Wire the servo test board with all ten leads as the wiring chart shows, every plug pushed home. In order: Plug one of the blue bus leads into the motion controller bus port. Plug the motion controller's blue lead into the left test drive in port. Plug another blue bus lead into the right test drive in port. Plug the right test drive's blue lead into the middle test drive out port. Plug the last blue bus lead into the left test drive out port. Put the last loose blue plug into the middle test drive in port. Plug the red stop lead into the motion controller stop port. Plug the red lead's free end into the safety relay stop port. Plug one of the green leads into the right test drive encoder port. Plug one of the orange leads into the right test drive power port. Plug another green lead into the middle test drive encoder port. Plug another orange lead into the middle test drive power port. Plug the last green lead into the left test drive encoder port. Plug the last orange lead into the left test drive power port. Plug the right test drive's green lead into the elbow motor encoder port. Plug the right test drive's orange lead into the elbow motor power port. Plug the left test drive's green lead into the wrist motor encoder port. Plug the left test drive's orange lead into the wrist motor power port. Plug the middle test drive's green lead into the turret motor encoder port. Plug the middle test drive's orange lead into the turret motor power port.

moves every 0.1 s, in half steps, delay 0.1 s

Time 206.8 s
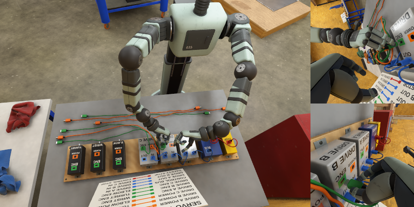C560 R523709314508574433599500513006t513526604i513552605m505538553r492537547e485612370 L537684303450557435582509444020t512483605i512438605m505464562r492466555e611635377

hold
hold
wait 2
R501502502t501511497i502489497
R501506504498498501500t501512496i502489496
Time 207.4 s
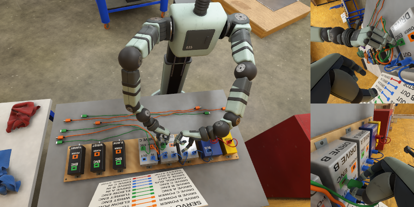C560 R523709314508573432599500512006t513526604i513552605m505538553r492537547e484613370 L537684303450557435582509444020t512483605i512438605m505464562r492466555e611635377

R501508504
R501508502i502488496
hold
hold
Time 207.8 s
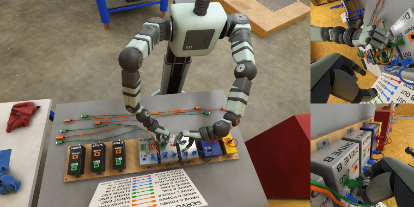C560 R523711314509573432599500513006t512526604i513552605m505538553r492537547e484615369 L537684303450557435582509444020t512483605i512438605m505464562r492466555e611635377

R501502502
hold
R501504502t503514495i502484494
R497508503t505525489i505474487m500500501r500499501
